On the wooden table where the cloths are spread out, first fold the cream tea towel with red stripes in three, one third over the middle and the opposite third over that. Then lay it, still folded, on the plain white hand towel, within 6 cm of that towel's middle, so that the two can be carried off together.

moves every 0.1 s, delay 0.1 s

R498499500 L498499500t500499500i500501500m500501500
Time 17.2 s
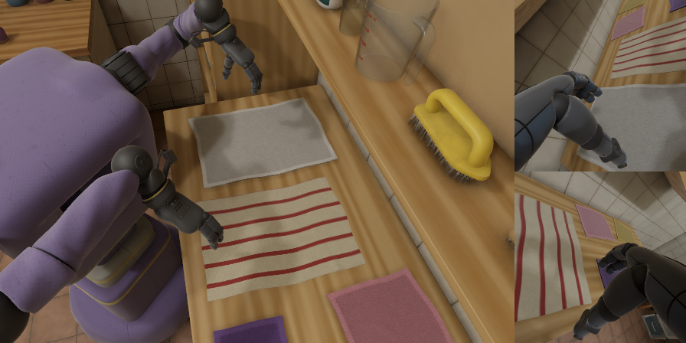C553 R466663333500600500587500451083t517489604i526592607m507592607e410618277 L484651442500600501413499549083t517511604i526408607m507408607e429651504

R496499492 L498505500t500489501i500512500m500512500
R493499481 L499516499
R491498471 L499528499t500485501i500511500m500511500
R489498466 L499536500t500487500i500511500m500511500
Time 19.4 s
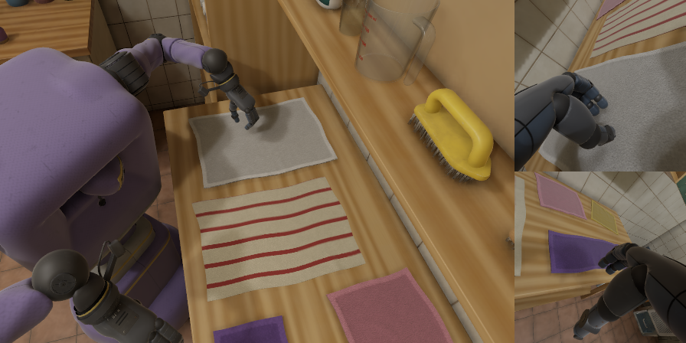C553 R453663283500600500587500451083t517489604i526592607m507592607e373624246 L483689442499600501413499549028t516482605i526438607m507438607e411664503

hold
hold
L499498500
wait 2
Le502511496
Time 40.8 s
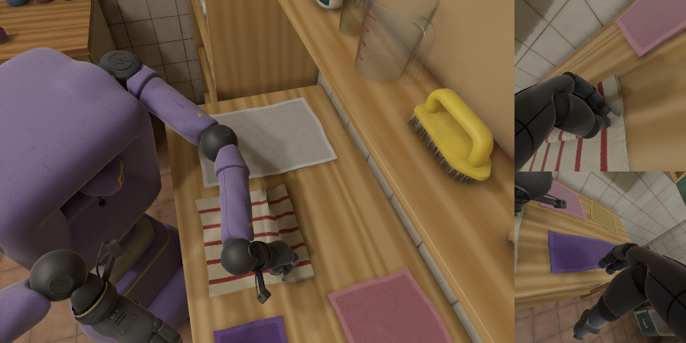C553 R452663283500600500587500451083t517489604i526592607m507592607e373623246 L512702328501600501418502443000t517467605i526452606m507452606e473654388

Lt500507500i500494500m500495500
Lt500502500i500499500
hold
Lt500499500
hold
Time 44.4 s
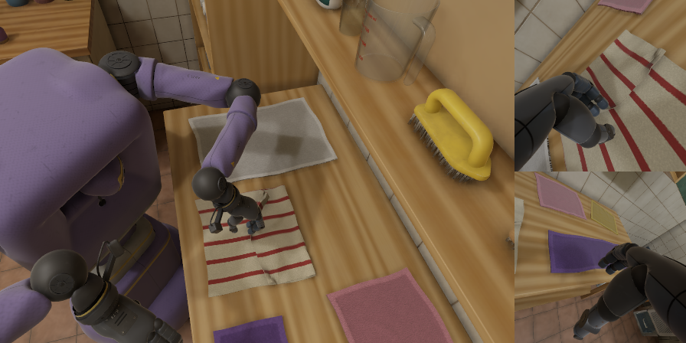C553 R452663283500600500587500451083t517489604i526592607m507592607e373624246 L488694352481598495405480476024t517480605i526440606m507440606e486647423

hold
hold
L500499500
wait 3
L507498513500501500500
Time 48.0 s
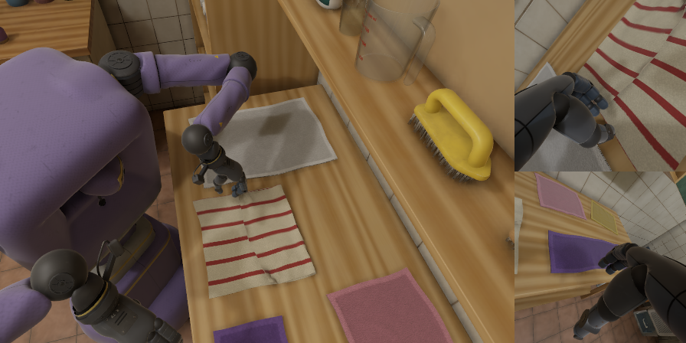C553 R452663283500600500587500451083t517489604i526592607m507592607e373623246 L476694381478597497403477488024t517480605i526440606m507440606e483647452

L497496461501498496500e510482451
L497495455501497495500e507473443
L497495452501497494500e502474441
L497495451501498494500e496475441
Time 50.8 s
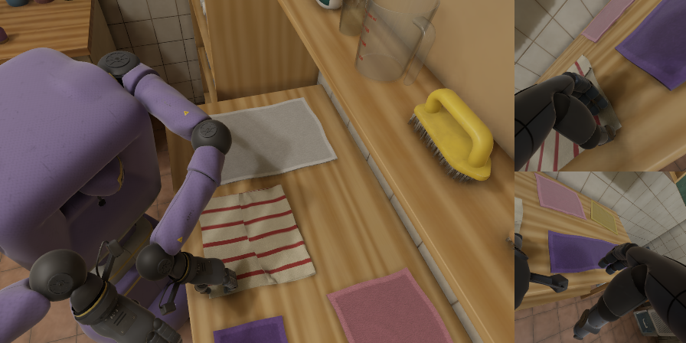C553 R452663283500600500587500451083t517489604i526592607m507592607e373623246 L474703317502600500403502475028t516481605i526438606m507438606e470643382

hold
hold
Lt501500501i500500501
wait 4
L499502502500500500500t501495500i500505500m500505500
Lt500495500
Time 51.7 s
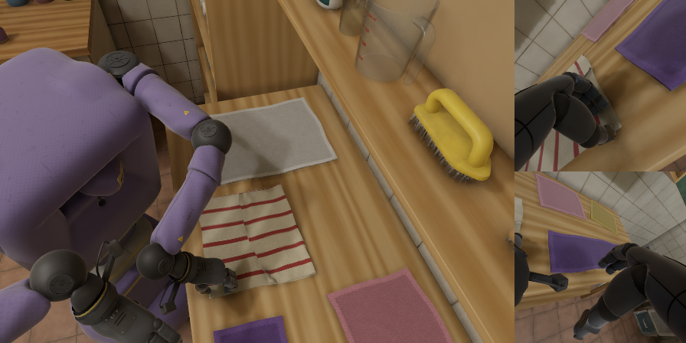C553 R452663283500600500587500451083t517489604i526592607m507592607e373624246 L474703317501600500403501475028t516481606i526438606m507438606e471644382

Lt500494500i500505500m500505500
Lt500494500i500505500m500505500
Lt500494499i500505500m500505500
Lt500493499i500505500m500505500
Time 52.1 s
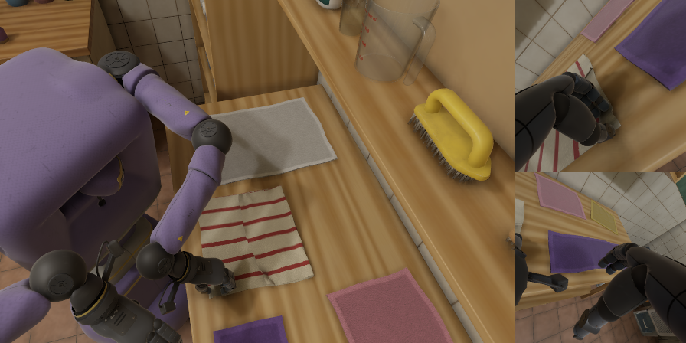C553 R452663283500600500587500451083t517489604i526592607m507592607e373624246 L474703317501600499403501475020t516479606i526444607m507444607e471644382

Lt500492499i500505500m500505500
Li500505500m500505500
Lt501494500i500505500m500505500
Lt500494500i500505500m500505500
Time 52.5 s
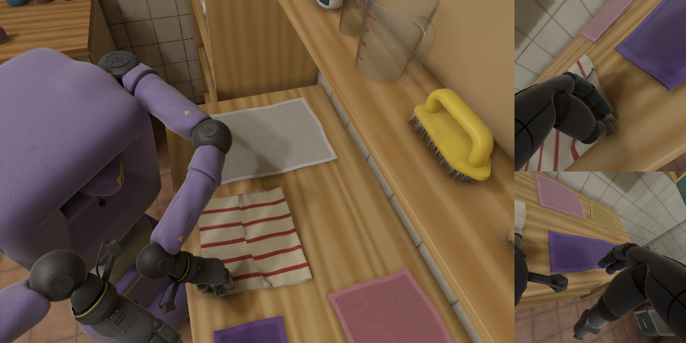C553 R452663283500600500587500451083t517489604i526592607m507592607e373624246 L474703317501600500403501475009t516474606i526450606m507450606e471644382

L500503502t500494500i500505500m500505500
Lt500493499i500505500m500505500
L501503502t500491499i500505500m500505500
L501502502t501491499i500505500m500505500
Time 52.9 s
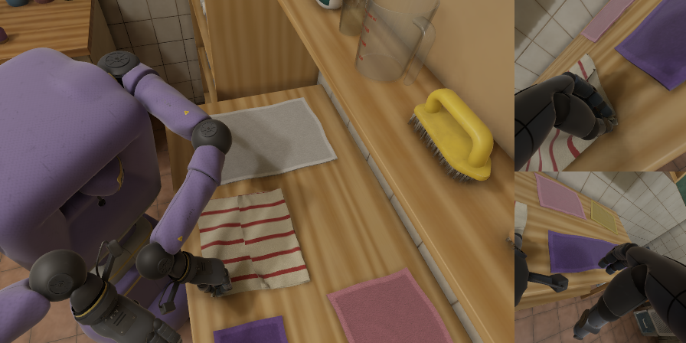C553 R452663283500600500587500451083t517489604i526592607m507592607e373623246 L474703317501600499403501475001t516472607i526455607m507455607e471644382

Lt501491499
Lt501487496i500506497m500504498
Lt503472488i500516490m500510494
Lt506460478i500524483m500515491
Lt507457475i500526481m500516491
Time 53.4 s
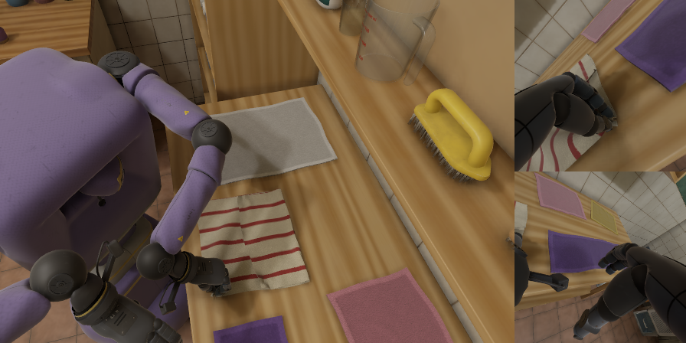C553 R452663283500600500587500451083t517489604i526592607m507592607e373624246 L474703317501600500403501475000t516470607i526458607m507458607e471643382

hold
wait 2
L502487502e502499502
L506475503501501501500
L516465505
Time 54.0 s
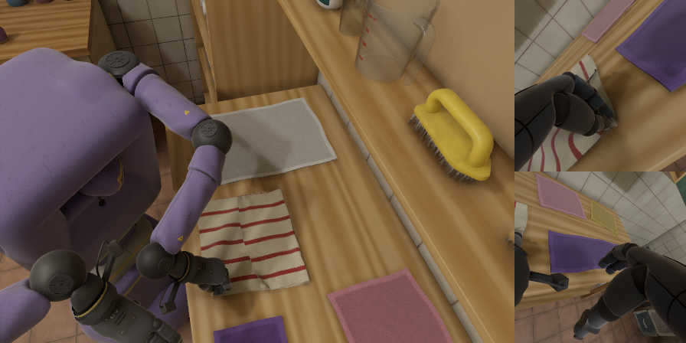C553 R452663283500600500587500451083t517489604i526592607m507592607e373624246 L474702317501600500403501475000t516469607i526458607m507458607e471643382

L524462506501501500500
L532465507
L538472508500501500500
L544481509
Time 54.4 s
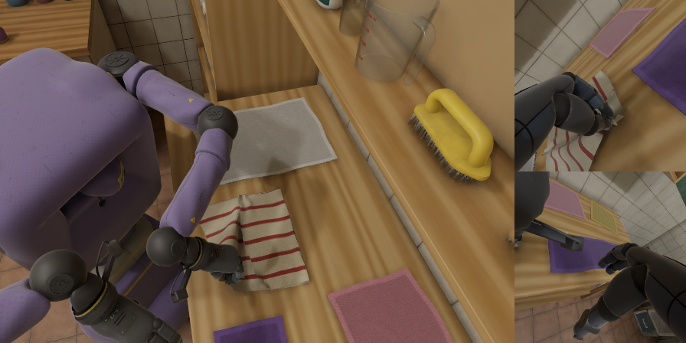C553 R452663283500600500587500451083t517489604i526592607m507592607e373623246 L484687319501600501403501476000t516469607i526458607m507458607e474636387

L547488509e507492513
L546498509500501500500
L545506508
L543518508500501499500
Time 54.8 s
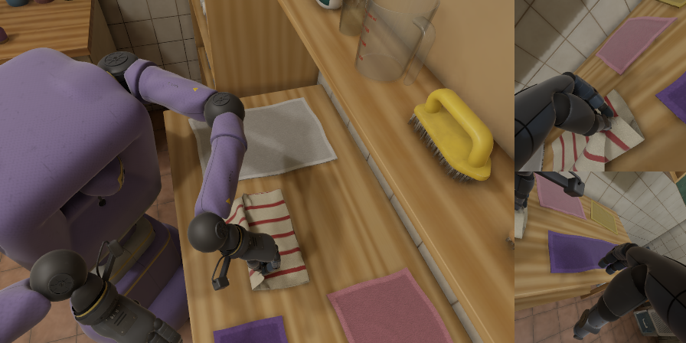C553 R452663283500600500587500451083t517489604i526592607m507592607e373623246 L503682322500600501403501477000t516469607i526458607m507458607e478632393

L538524508
L527528506
L517527504499501500500
L509525503
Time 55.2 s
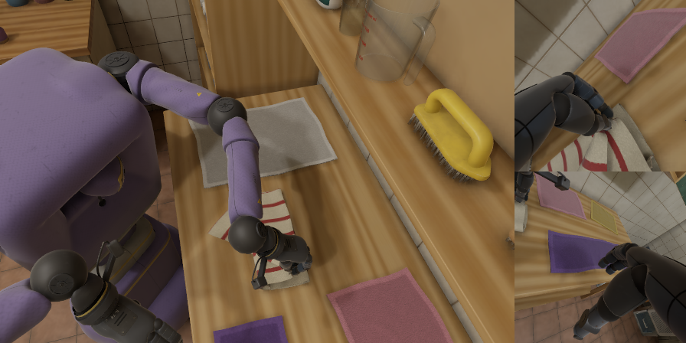C553 R452663283500600500587500451083t517489604i526592607m507592607e373623246 L520692325501600501402501478000t516469607i526458607m507458607e478639394

L505520503t506459476
L502512501t504470485i500516488m500508495
Lt502493496i500497497m500493499
Lt501510499i500484499m500486500
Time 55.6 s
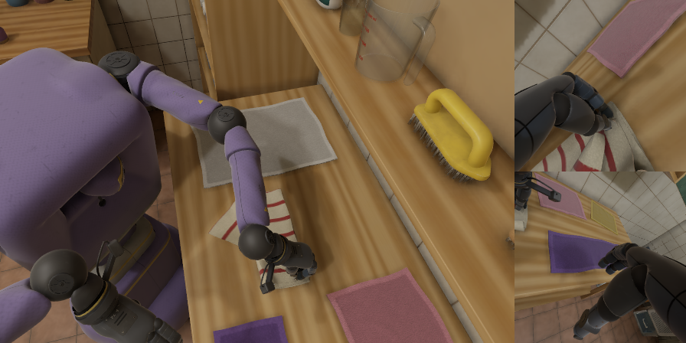C553 R452663283500600500587500451083t517489604i526592607m507592607e373623246 L523701326500600501402501479000t516469607i526458607m507458607e478644394

Lt501513500i500482500m500483500
Lt500514500i500484500m500485500
Lt500506500i500493500m500493500
Li500499500m500499500
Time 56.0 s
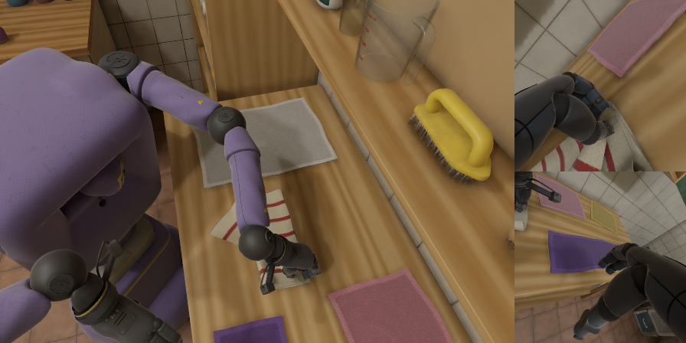C553 R452663283500600500587500451083t517489604i526592607m507592607e373623246 L523701326501600501402501479022t517478606i526441607m507441607e478644394

L499498502500500498500
L504497503502500492500
L510496504503500486500
L514495505503500486500
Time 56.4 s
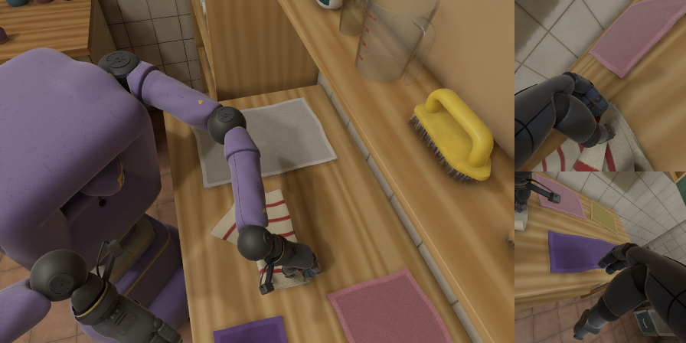C553 R452663283500600500587500451083t517489604i526592607m507592607e373623246 L524701326505600502402506479025t517480606i526440607m507440607e478644394

L517494506502500489500
L516489505
L512485504500500498500
L508482504
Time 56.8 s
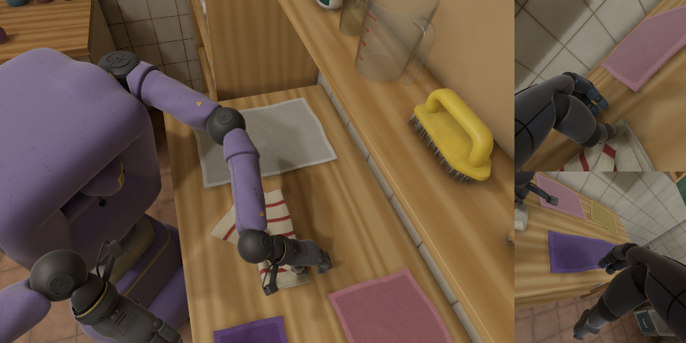C553 R452663283500600500587500451083t517489604i526592607m507592607e373623246 L531699328521598505404521480025t517480606i526440607m507440607e478644393

L504482503
L501488502
L499495501
hold
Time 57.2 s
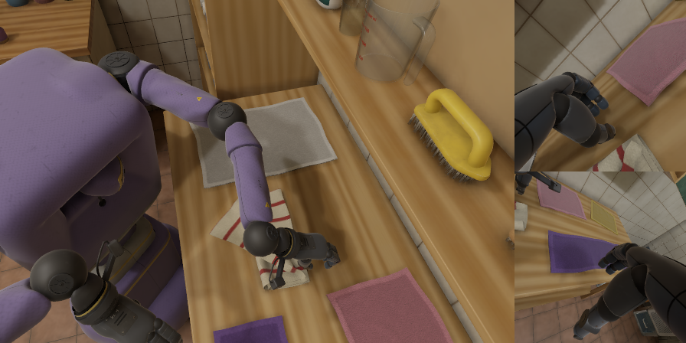C553 R452663283500600500587500451083t517489604i526592607m507592607e373623246 L533693329521598505405522480025t517480606i526440607m507440607e478641394

hold
L487498507499497501500t500502500i500498500m500498500
L473497513499494503500e505495510
L462496518498491504500e507494513
L455497521498489505500e507497514
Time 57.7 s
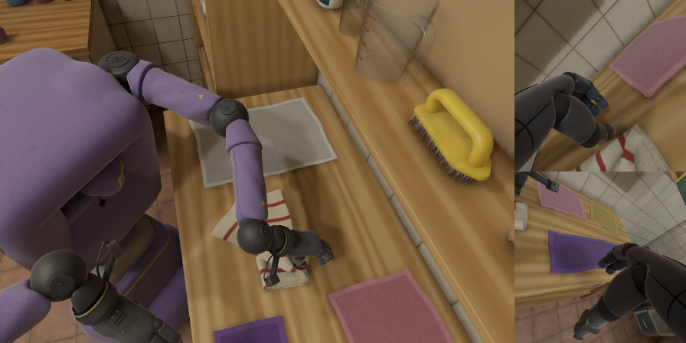C553 R452663283500600500587500451083t517489604i526592607m507592607e373623246 L528692331519598505405520475027t517481606i526438607m507438607e480640397

L452498522498488505500e506501514
L452496523498488505500e504497510
L451496523497487506500e502487507
L451496523497487506500e501479504
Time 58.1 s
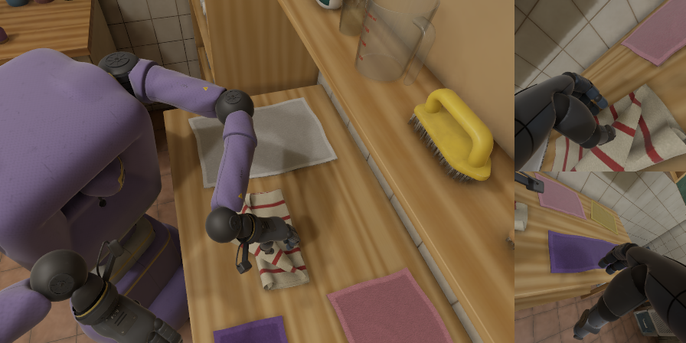C553 R452663283500600500587500451083t517489604i526592607m507592607e373624246 L508691339512599504409513459028t517482606i526438607m507438607e482638403

L452497522498488506500e499476501
L454497521498489505500e497475498
L463496517498490504500e497478499
L473498513499492504500e497484498
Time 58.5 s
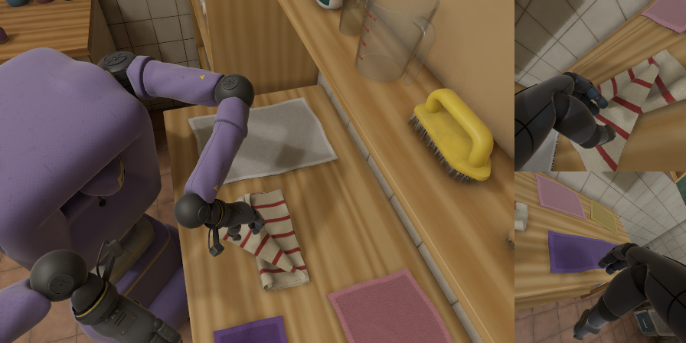C553 R452663283500600500587500451083t517489604i526592607m507592607e373623246 L488690348505600501417505444028t517482606i526438607m507438607e482628405

L485499507e498492498
L494499503
hold
hold
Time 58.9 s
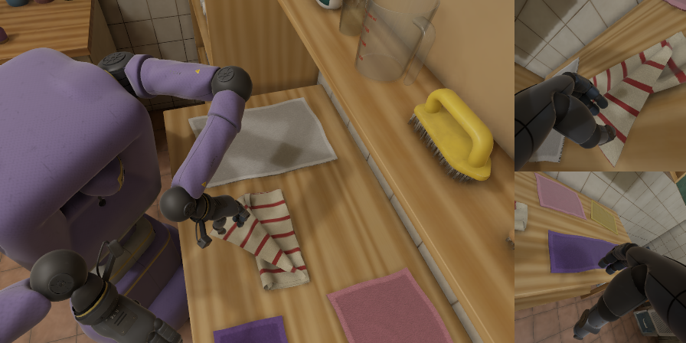C553 R452663283500600500587500451083t517489604i526592607m507592607e373624246 L480690351501600501421501438028t517482606i526438607m507438607e482624404

hold
R499497501
R499495501e501502501 Le499499499
R499492501e501501501 Le498498499
R499489502e500497502 L499500501e497497498
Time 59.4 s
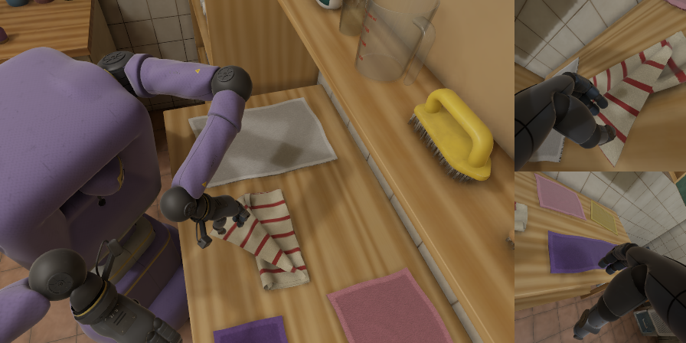C553 R452662283500600500587500451083t517489604i526592607m507592607e373624246 L480690351501600501421501438028t517482606i526438607m507438607e481623404

R499487502e500494502 Le496496498
R499484501e499492503 Le495494498
R499484501e499490503 Le495494498
R499482501e499487504 L500499500e494494498
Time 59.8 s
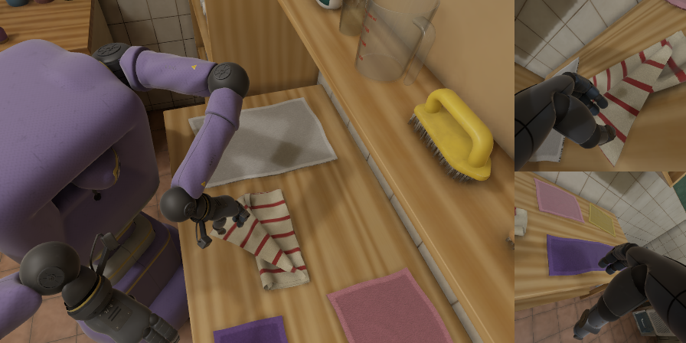C553 R452656283500600500587500451083t517489604i526592607m507592607e373621247 L480690351501600501421501438028t517482606i526438607m507438607e480621404

R500480501e499486504 Le494494498
R500478501500500499500e498484504 L500499501e493492498
R499479501e498483504 Le493492497
R499477501e499482504 Le493492497
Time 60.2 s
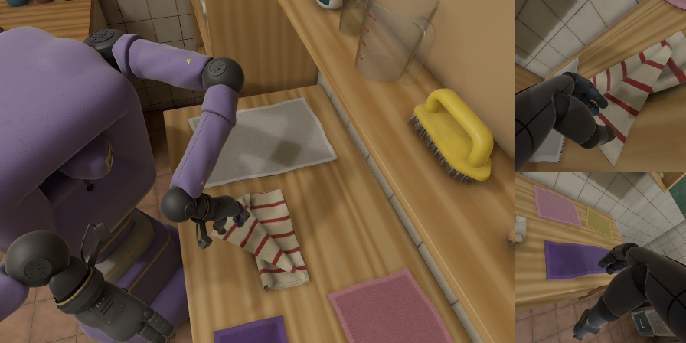C553 R452648283500600500587500451083t517489604i526592607m507592607e372615249 L480690351501600501421501438028t517482606i526438607m507438607e477617403

R499477501e500483504 Le493493497
R500476501e500483504 Le493493498
R500477501e500482505 Le493493497
R499478501e500482504 Le493493497
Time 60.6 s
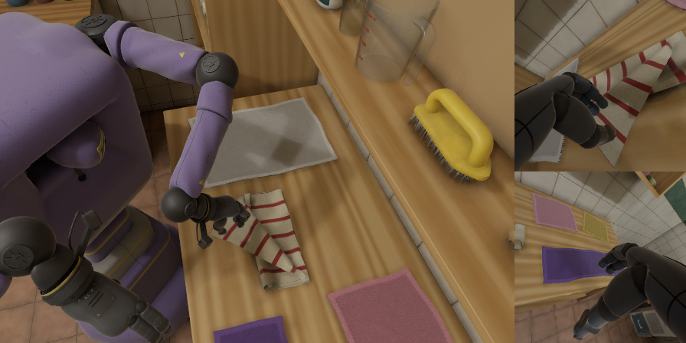C553 R452638283500600500587500451083t517489604i526592607m507592607e371607250 L480690351501600501421501438028t517482606i526438607m507438607e474614402

R499479501e500484504 L500498501e493494497
R500480501e500484504 Le493493497
R500481501e500484504 Le492493497
R499483501e499484504 Le492493496
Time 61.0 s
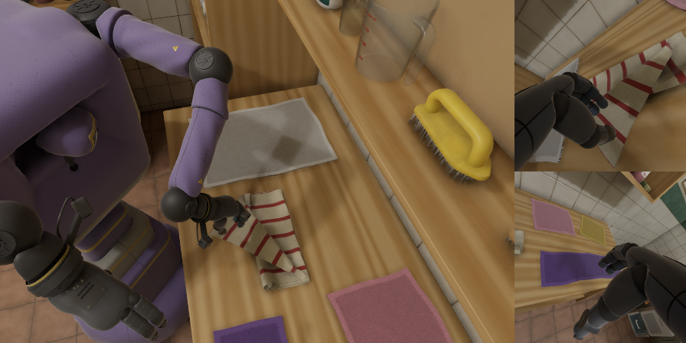C553 R452630283500600500587500451083t517489604i526592607m507592607e370599252 L480690351501600501421501438028t517482606i526438607m507438607e472610401

R499485501e500486503 Le492494497
R499489501e501490503 Le494496498
R500490501e501493502 L500498501
R500492501 L499498501
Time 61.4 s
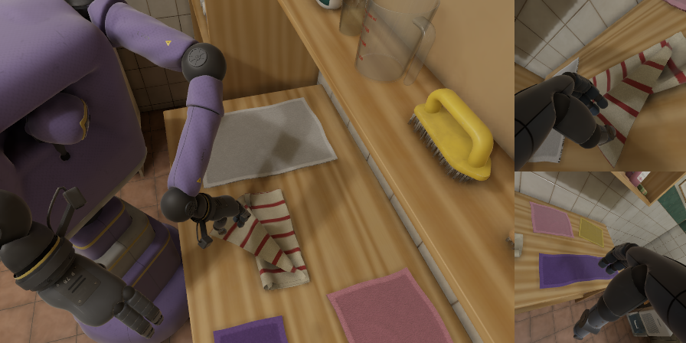C553 R452624283500600500587500451083t517489604i526592607m507592607e369593253 L480690351501600501421501438028t517482606i526438607m507438607e468607400

Re502498501 Le498498499
hold
R499497501500500500500
hold
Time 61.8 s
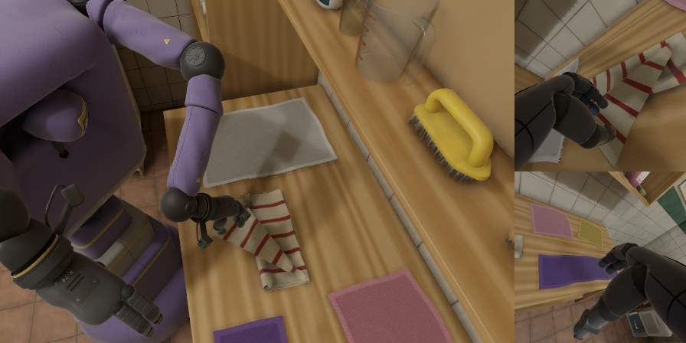C553 R452623283500600500587500451083t517489604i526592607m507592607e369592253 L480690351501600501421501438028t517482606i526438607m507438607e468606400

hold
hold
L490498506500497499500e501506504
L480498510500495499500e502511507
L478499512500495500500
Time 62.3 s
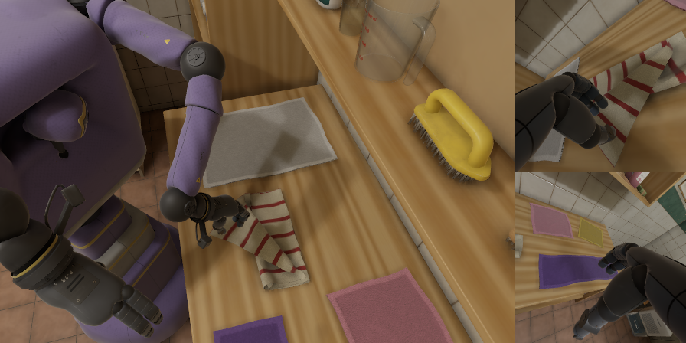C553 R452623283500600500587500451083t517489604i526592607m507592607e369592253 L479690352501600501422501437028t517482606i526438607m507438607e468607400

L481498510500495500500
L488498506
hold
hold
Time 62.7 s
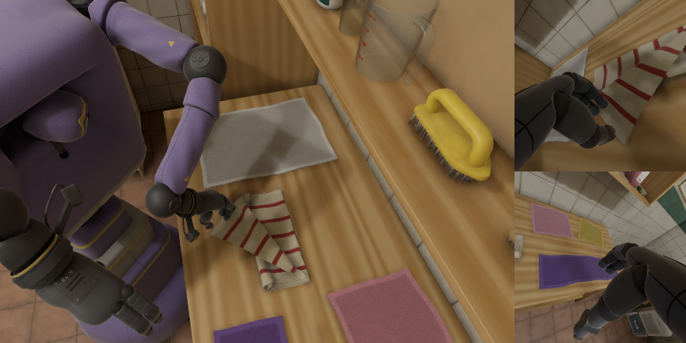C553 R452623283500600500587500451083t517489604i526592607m507592607e369592253 L471689355501600501427502432028t517482606i526438607m507438607e468610402

hold
L500504501500503500500
L500513501500507500500
L499520501500511500500
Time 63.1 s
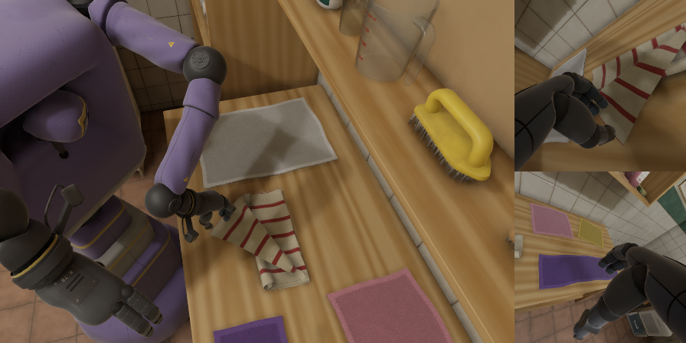C553 R452623283500600500587500451083t517489604i526592607m507592607e369592253 L471691355501600501425502434028t517482606i526438607m507438607e468610402

L499521501499512500500
L500520501499509500500
L500517501500505500500
L499512501
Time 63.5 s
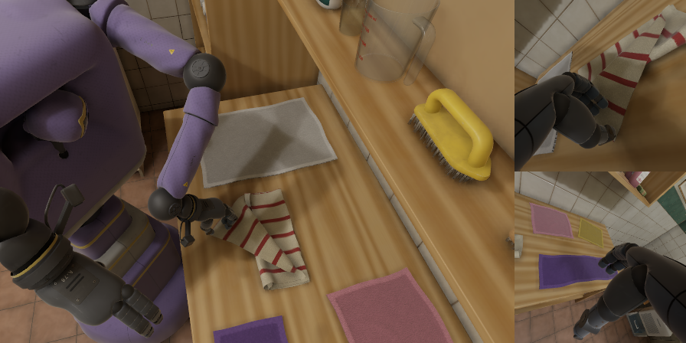C553 R452623283500600500587500451083t517489604i526592607m507592607e369592253 L471700355501600500416501446028t517482606i526438607m507438607e468615402

L500506501
L499504501
L499503501
L499503501
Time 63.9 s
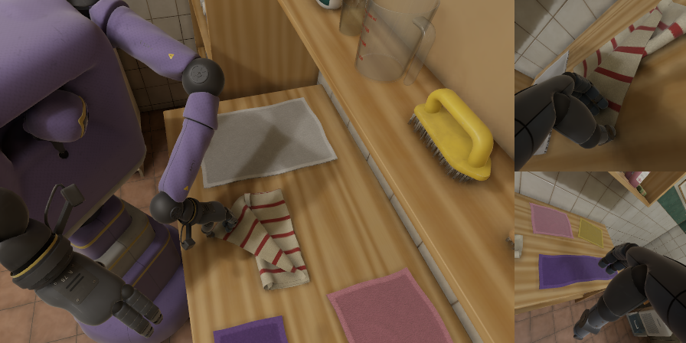C553 R452623283500600500587500451083t517489604i526592607m507592607e369592253 L471703355501600500416501447028t517481606i526438607m507438607e467617402

hold
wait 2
Lt501495500i500505500m500505500
L499502502
Li500505500m500505500
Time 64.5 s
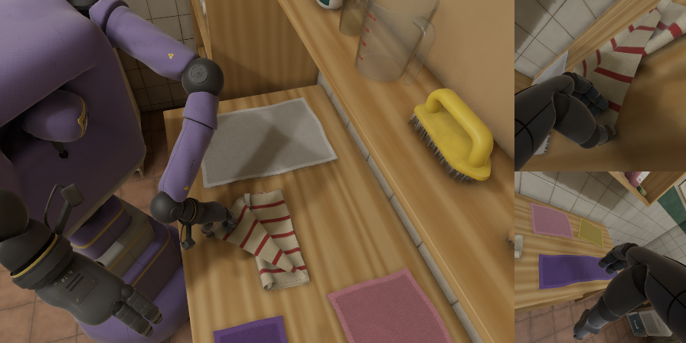C553 R452623283500600500587500451083t517489604i526592607m507592607e369592253 L471703355501600500415501447025t516481606i526440607m507440607e467618402

L500502502t500495500i500505500m500505500
Li500505500m500505500
Lt501499500i500505500m500505500
Li500505500m500505500
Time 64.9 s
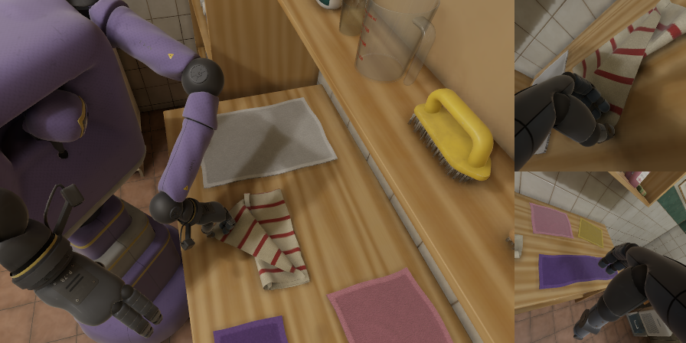C553 R452623283500600500587500451083t517489604i526592607m507592607e369592253 L471703355501600500415501447018t516479606i526446607m507446607e467618402

L500501503i500505500m500505500
Li500505500m500505500
L500502502i500505500m500505500
Li500505500m500505500
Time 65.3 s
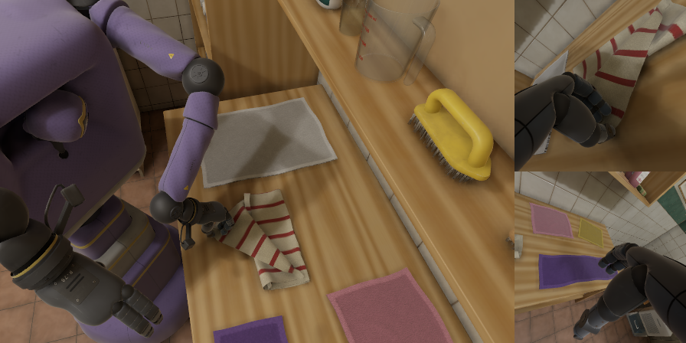C553 R452623283500600500587500451083t517489604i526592607m507592607e369592253 L471703355501600500415501447013t516480606i526452607m507452607e467617402

Li500505500m500505500
Li500505500m500505500
Lt501490498i500504498m500502499
Lt503474492i500512492m500506496
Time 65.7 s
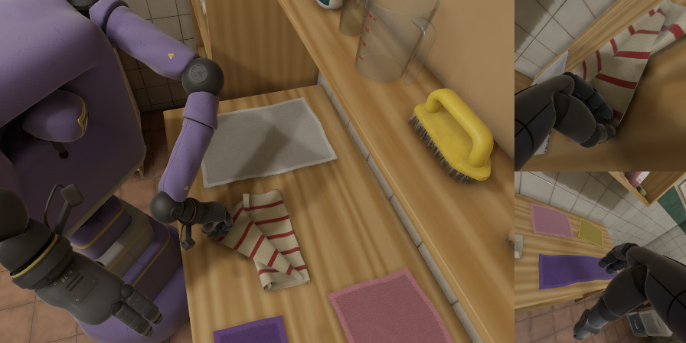C553 R452623283500600500587500451083t517489604i526592607m507592607e369592253 L471703355501600500415501447007t516480606i526458606m507458606e467618402

Lt505462484i500520486m500511494
Lt504466482i500520485m500510494
Lt504470484m500510495
Lt504471484i500520486m500510495
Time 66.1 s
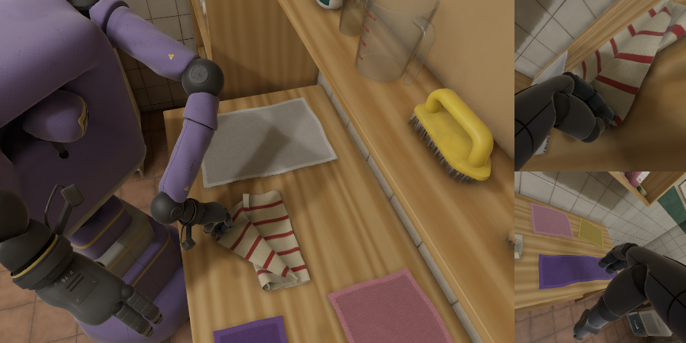C553 R452623283500600500587500451083t517489604i526592607m507592607e369592253 L471704355501600500415501447000t517466603i526462604m507462604e466618402

Lm500511495
Lt504471483i500521485m500511494
L501492502t504470483m500511494e502500504
L503480504500499500500e507497512
L507472507500498500500
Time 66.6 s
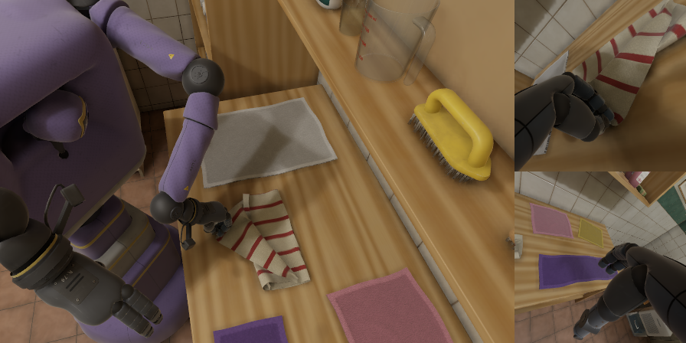C553 R452623283500600500587500451083t517489604i526592607m507592607e369592253 L472703355501600501415501447000t517465603i526463604m507463604e467618403

L509472508
L508479507t505470482
L504490504
hold
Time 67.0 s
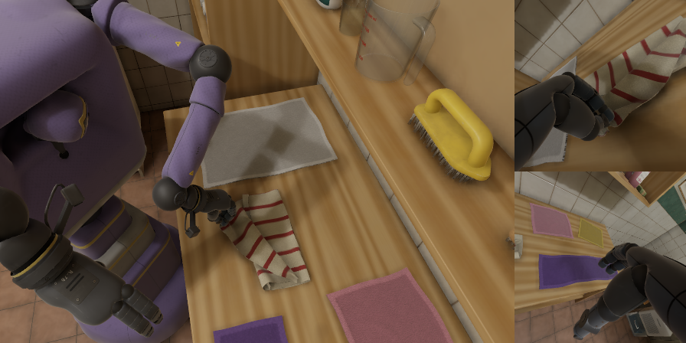C553 R452623283500600500587500451083t517489604i526592607m507592607e369592253 L475692358501600501416501445000t517465603i526463605m507463605e471613408

hold
hold
L508490507500499500500
L518482513
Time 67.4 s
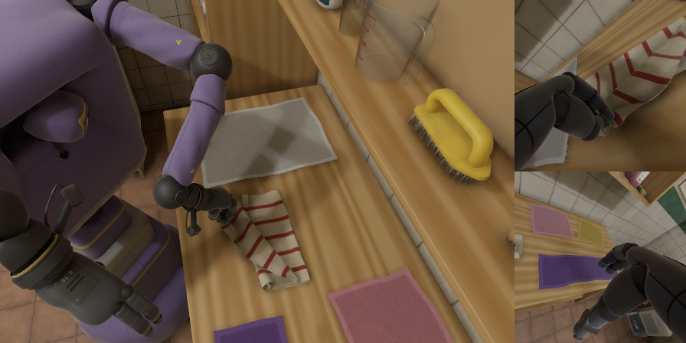C553 R452623283500600500587500451083t517489604i526592607m507592607e369592253 L475692358501600501416501445000t517465603i526463605m507463605e471613408

L527479519500499500500
L533483523500499500500
L537490526500499500500e508488526
L538499527500499500500e506492524
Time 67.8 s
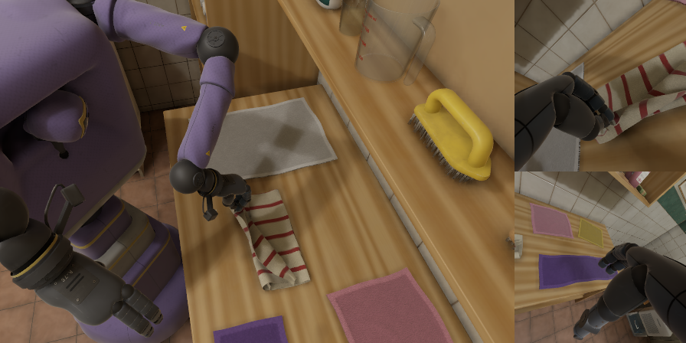C553 R452623283500600500587500451083t517489604i526592607m507592607e369592253 L486685365501600501417501444000t517465603i526463605m507463605e475607418

R499499501 L536509526500498500500e503501520
L533518524e501509515
L525523518500499499500e499513507
L516526513500499499500e498516500
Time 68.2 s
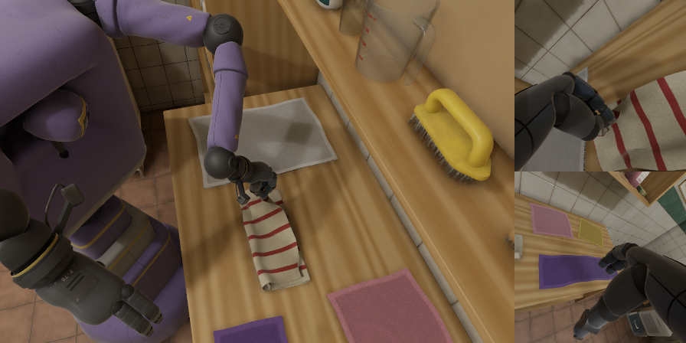C553 R452623283500600500587500451083t517489604i526592607m507592607e369592253 L501688376501600501418501442000t517465603i526463605m507463605e476606427

L509524507
L504520504500499500500t505471484
L501511502t503479490i500510491m500502497
Lt501499499i500492499m500487502
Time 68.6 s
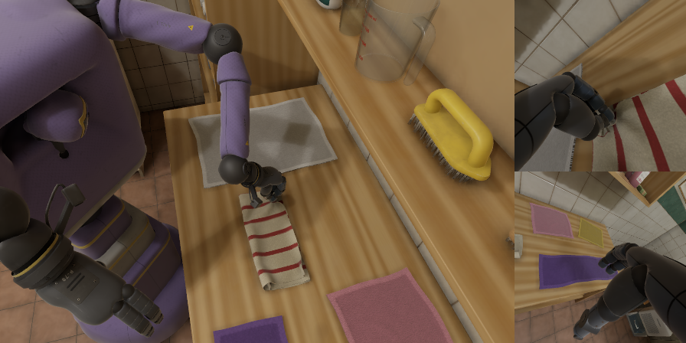C553 R452623283500600500587500451083t517489604i526592607m507592607e369592253 L506699380501600501419501441000t517465603i526463605m507463605e475613427

Lt500514502i500480501m500476503
Lt500515502i500481502m500481502
Li500487501m500487501
hold
